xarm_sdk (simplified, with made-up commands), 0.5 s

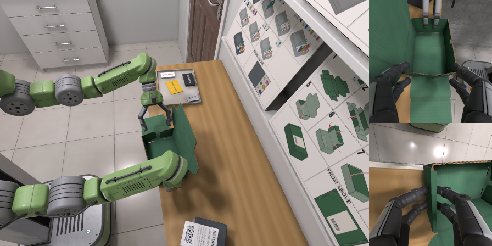R 626 -120 47, 1 26 -96, -10 96 26, 8, tips 18 -12 145, 18 12 146, -18 12 145, -18 -12 146. L 606 103 103, 5 -64 -77, -100 -8 0, 84, tips 18 50 146, 18 -50 146, -18 -50 147, -18 50 147. Base. Camera 585 -443 862, 15 57 -81, 98 -20 4
right.set_servo_cartesian([625.9, -120.0, 47.0, 164.8, 2.3, -174.6])
right.set_gripper_position(54)
right.move_thumb(18.4, -12.5, 145.1)
right.move_index(18.4, 11.6, 145.7)
right.move_middle(-18.4, 12.3, 145.1)
right.move_ring(-18.4, -11.7, 146.2)
left.set_servo_cartesian([605.8, 103.3, 102.7, -179.8, -40.0, -85.8])
left.set_gripper_position(569)
left.move_thumb(18.4, 50.3, 146.4)
left.move_index(18.4, -50.1, 146.5)
left.move_middle(-18.4, -50.3, 146.5)
left.move_ring(-18.4, 50.2, 146.6)
base.move(0.0, 0.0, 0.0)

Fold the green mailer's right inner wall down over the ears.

right.set_servo_cartesian([624.7, -119.9, 46.5, 164.7, 2.3, -174.7])
right.set_gripper_position(0)
right.move_thumb(18.4, -9.1, 144.6)
right.move_index(18.4, 5.3, 143.3)
right.move_middle(-18.4, 6.3, 143.5)
right.move_ring(-18.4, -4.7, 143.6)
left.set_servo_cartesian([605.0, 103.2, 103.0, -179.8, -40.0, -85.8])
left.set_gripper_position(570)
left.move_index(18.4, -50.3, 146.3)
left.move_middle(-18.4, -50.8, 146.2)
left.move_ring(-18.4, 49.9, 146.7)
base.move(0.0, -0.1, 0.0)
